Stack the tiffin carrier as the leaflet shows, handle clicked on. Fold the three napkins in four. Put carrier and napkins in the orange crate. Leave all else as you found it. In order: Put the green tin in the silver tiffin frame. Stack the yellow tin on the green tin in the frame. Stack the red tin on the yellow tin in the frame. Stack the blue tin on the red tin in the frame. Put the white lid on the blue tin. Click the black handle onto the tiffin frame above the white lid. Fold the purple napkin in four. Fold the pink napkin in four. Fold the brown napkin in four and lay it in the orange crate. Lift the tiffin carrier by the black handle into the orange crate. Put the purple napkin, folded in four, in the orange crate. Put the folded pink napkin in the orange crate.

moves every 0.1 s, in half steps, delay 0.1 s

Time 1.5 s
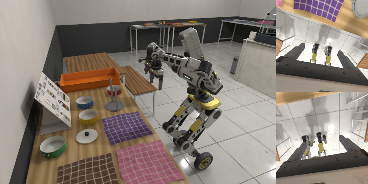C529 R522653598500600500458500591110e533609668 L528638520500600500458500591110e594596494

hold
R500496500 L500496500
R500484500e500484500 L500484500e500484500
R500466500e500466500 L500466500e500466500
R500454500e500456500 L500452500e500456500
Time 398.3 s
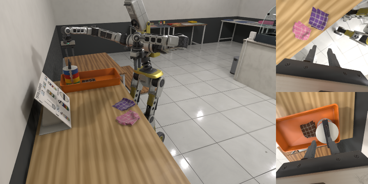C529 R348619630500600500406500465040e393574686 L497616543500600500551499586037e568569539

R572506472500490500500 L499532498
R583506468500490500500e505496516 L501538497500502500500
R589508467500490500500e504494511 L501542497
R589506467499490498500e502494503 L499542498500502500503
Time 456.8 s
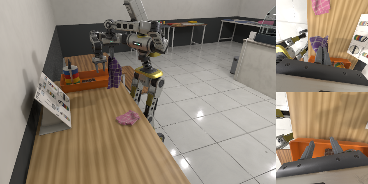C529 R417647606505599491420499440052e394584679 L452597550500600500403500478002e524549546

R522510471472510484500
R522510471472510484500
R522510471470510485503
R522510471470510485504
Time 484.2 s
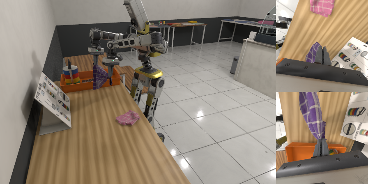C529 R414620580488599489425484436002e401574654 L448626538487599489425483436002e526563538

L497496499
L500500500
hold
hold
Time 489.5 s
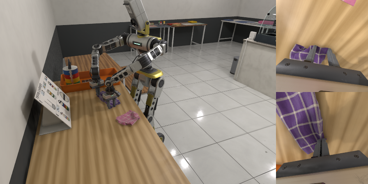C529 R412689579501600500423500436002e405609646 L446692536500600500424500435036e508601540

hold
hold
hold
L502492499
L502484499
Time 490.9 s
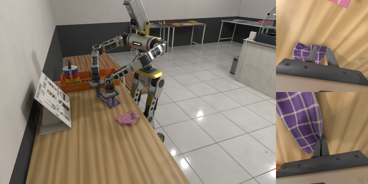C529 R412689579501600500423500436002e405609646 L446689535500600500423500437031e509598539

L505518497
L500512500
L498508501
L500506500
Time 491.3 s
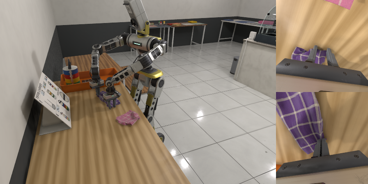C529 R412689579501600500423500436002e405609646 L447692534500600500422500438031e509601539

hold
hold
L501502502500500500492
hold
hold
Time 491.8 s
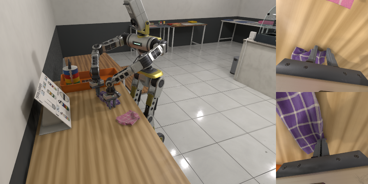C529 R412689579501600500423500436002e405609646 L447693534500600500422500438029e509601539

hold
L500502500500500500492
hold
hold
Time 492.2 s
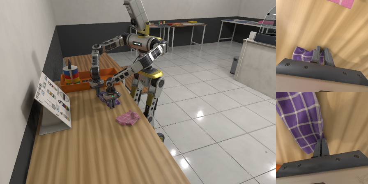C529 R412689579501600500423500436002e405609646 L447693535500600500422500438015e509601539

hold
L500502500500500500494
hold
L500502500500500500497
hold
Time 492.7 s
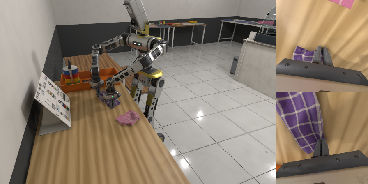C529 R412689579501600500423500436002e405609646 L447693535500600500421500438002e509601539

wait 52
R501490502 L500492500
R504478502 L503482501
R504466502500502500500 L503466501500498500500e508472493
R506456503 L502454503e508462493
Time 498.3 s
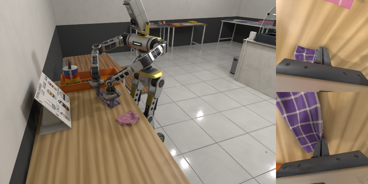C529 R412687579501600500423500436002e404608647 L447691535500600500421500438002e510600538

R508442507498502501500 L506442506500498500500
R509432508499502503500 L509434508498498501500
R510428510499500503500 L510430510497498502500
R510430510498500504500 L510430510498498504500
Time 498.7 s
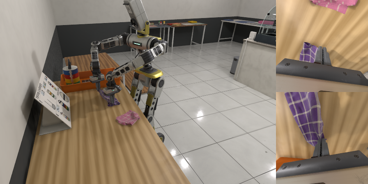C529 R414675580500600499422499437002e402602649 L449679536499600499422499437002e513591536

R509430508498500504500e490458515 L510430510498498504500
R508428507498500504500e491456512 L509430508498500504500
R506428506498498504500e495460512 L506430506498500504500e514478496
R502428503496498505500e495464512 L503430505496500505500e522454501
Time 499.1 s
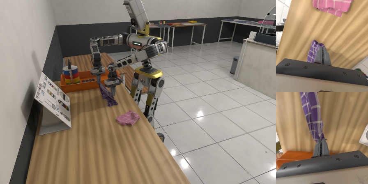C529 R416660582497600497423496437002e400593652 L451664538496600497423495436002e519582534

R497428499496500505500e497464511 L499430503494498506500
R496426498494500506500e500462507 L497428499495498507500
R494430497495498507500e501464506 L495430496497500506500
R493428495495498507500e503464505 L493428495494500506500
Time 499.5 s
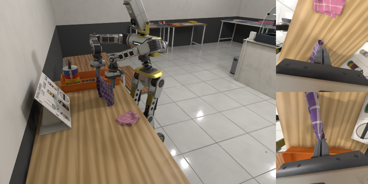C529 R416644582493600494423490437002e399585655 L451649539492599493424490436002e524573535

R490428494496500505500e505464504 L491430496496500505500
R490430494498500504500 L491432496498500504500
R489438493498500504500 L489440493498500504500
R492448493 L490450494
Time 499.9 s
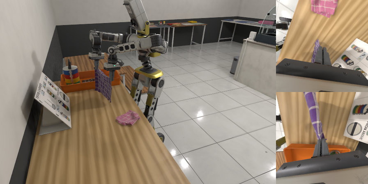C529 R414631581489599491424486437002e400578656 L450636538488599491424485436002e526566536

R494462497498500501500 L494462497498500501500
R496474498 L496472498
R496486498 L497486499
hold
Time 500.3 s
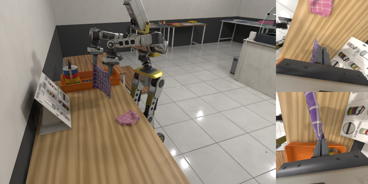C529 R412620580488599489424484437002e401574656 L448625537487599489425483437002e527563537

hold
hold
hold
hold
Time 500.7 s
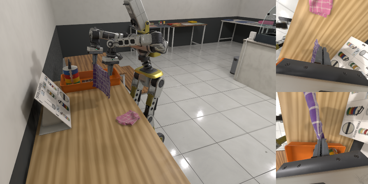C529 R412619580488599489424484437002e401574656 L448625537487599489425483437002e526563537

hold
hold
hold
hold
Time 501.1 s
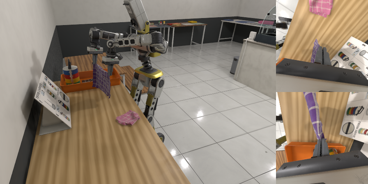C529 R412620580488599489425484437002e401574655 L448625537487599489425483437002e526563537

hold
R500502500
R500506500 L499506498
R500514500 L499514498
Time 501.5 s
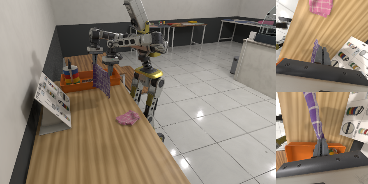C529 R412620580488599489425484437002e401574655 L448625537487599489425483437002e526563537

R499524498 L499524498
R497532499 L499530498502500499500
R498540501502500499500 L503538501
R502546503 L506544503501500497500
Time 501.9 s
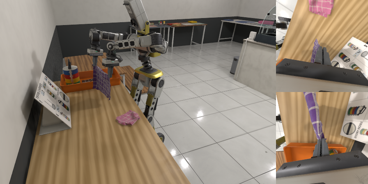C529 R412624580488599489425484437002e400576655 L447629536487599490425484436002e526565537

R507548505 L512544509e501506497
R512546509 L515542514e507506496
R518544515 L520538518500502500500e510508494
R523540519502500499500 L525536520500504500500
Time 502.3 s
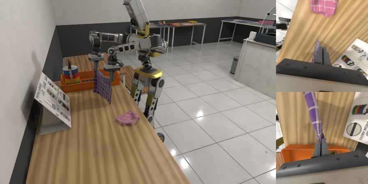C529 R413634581488599490424484436002e399581656 L450638538488599490424485437002e526568536

R525536520e494510510 L528534521500506500500
R526534522501500497500e497508506 L527532523501506497500
R527534523 L527532523501504497500
R528534525 L527532523501504497500
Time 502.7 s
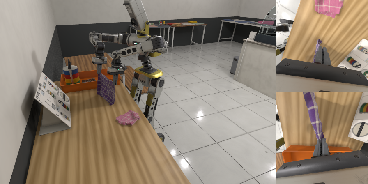C529 R418641585488599491424485436002e398583658 L454645542488599490422485439002e529570534

R530532524502500499500 L527532523501506497500
R530532524 L529532522501508497500
R530532524501500497500 L529532522502508499500
R530532524501500497500 L527530523502506499500
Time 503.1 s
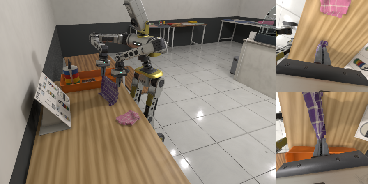C529 R425649591490599491424486436002e397587659 L461653548490599491419487443002e531572533

R530532524503500498500 L528530525501506497500
R530532524 L528532525501508497500e503502498
R531532526501500497500 L530532524501508497500e502504499
R531530526501500497500 L530528524501508497500e505510497
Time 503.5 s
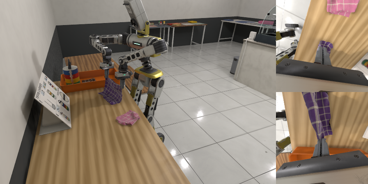C529 R431656596491599493424488436002e397590660 L467660553491599493416488447002e532574532

R529530527502500496500 L530528524502506496500e509526492
R531528526 L530528524502506496500e511534491
R534528527502500496500 L530530524501506497500e509530492
R533526525 L529528527501506497500e512530493
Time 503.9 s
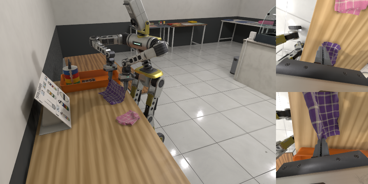C529 R438662601493600494424490436002e397594660 L473666558493600494413491451002e534578531

R527522523503500498500e501508495 L526524522501506497500e512532493
R523520519 L522520517501506497500e510526494
R517514513 L515514514502504499500
R513512511 L510510510502502499500
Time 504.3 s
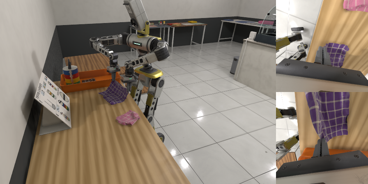C529 R444667606494600495424493436002e397596659 L479671563494600495411493455002e536585530

R507504505 L507504505
L504502502
R500500500
hold
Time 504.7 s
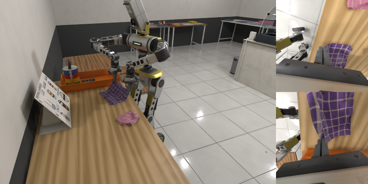C529 R445669608494600496424493436002e397597659 L481672564495600496411493456002e537586530

hold
hold
R495500499501500497500 L494500497
R488498495502502496500 L490500494501498497500
R482498492502502496500 L484498493504496495500
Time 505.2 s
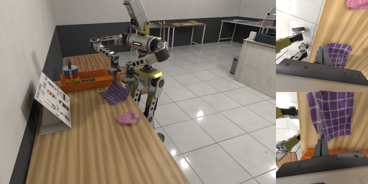C529 R445669608495600496424494436002e397597659 L480672564495600496411493456002e537586530

R477498488504502495500 L478498490504496495500
R470500485506502494500 L471500487504494495500
R464502482504502495500 L466502485506494494500
R461506481502502496500 L465504483504494495500
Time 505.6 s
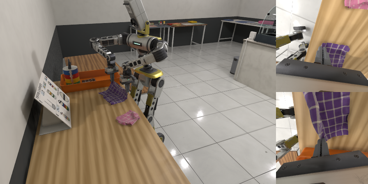C529 R439669605499600500422499437002e397597660 L475672561499600499412499452002e533586530

R464510482 L465506483502494499500
R464514482500502500500 L465510483498494501500
R464516482 L465514483498494501500e472504507
R464520482500502500500 L465516483500494500500
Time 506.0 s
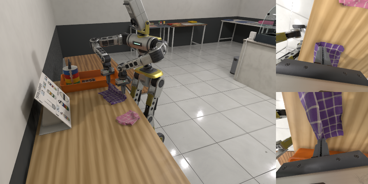C529 R431671601500600500422500438002e397598661 L467674558500600500415500448002e528588531

R467522482500502500500 L467516482500494500500
R468524481 L469518483500494500500
R469524483498502501500 L469520483
R469526483 L469522483501496502500
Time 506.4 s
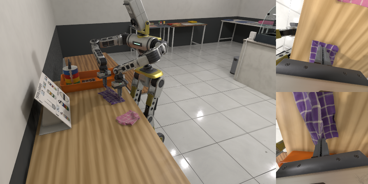C529 R424676597500600500421501439002e397600661 L460678554501600500417501444002e522590533

R469528483500502500500e505506488 L469522483501494502500
R471528482500502500500 L470524485
R472528484500504500500 L470526485498496501500
R474532487 L474528487
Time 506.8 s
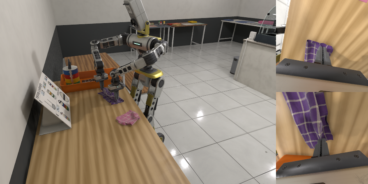C529 R418682593500600500420500440002e398602659 L454683551500600501418500442002e517594535

R478532490 L480528489
R490530494 L493528495
R500528500 L500526500
R504522502 L504522502
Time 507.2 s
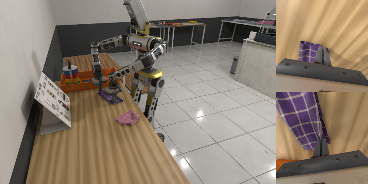C529 R415688591501600500419501441002e399606657 L451689549500600500419500441002e513599537

R504516502 L504514502e497502502
R503508501 L503508501
hold
hold
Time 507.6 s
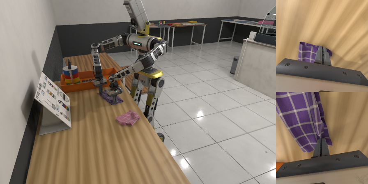C529 R415691592501600500419500441002e400608657 L451691549500600500419500441002e513600537

hold
R506494506 L504490502
R510484510 L508480507
R518474515 L512468509
R524468518 L517462513
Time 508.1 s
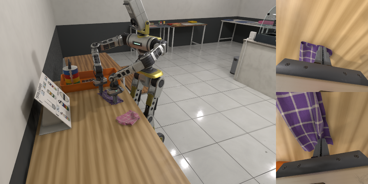C529 R416690593500600500419500441002e399607658 L452689550500600500419500441002e514599536

R526466522 L523462516502502499500
R529468522 L528466521502504499500
R531470521 L531470521499506498500
R532470523e497490506 L532472523499508498500e519472493
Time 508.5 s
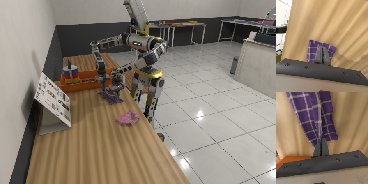C529 R421684597500600500419500441002e398604661 L456682553500600501419500442002e518594534

R535474524e495482507 L535476524500508500500e521474492
R536480526 L537482527500506500500
R537490527 L539492528502506499500
R539498528 L539498528502506499500
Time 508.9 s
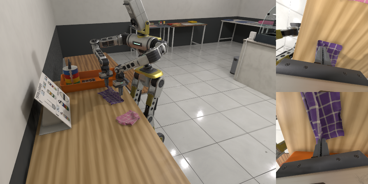C529 R429677602500600500419500441002e396601663 L464676559500600500415500447002e523589533

R539504528 L539504528500506500500
R539506528 L537506527500506500500
R532506523 L529506522500506500500
R522504515 L523504516
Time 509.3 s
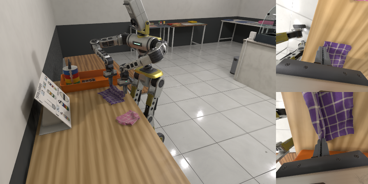C529 R437678608500600500419500441002e396602664 L472677565500600500413500451002e527589531

R511502507 L512502509502502499500
L504500502
hold
hold
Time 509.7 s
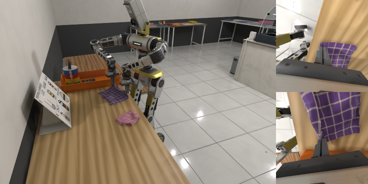C529 R440678610500600500419500441002e396603664 L475677567500600501412500453002e528589531

hold
hold
R495500499 L495500499
R491500496 L490502494498498501500e490494503
R484500493e498492501 L483502491500496500500
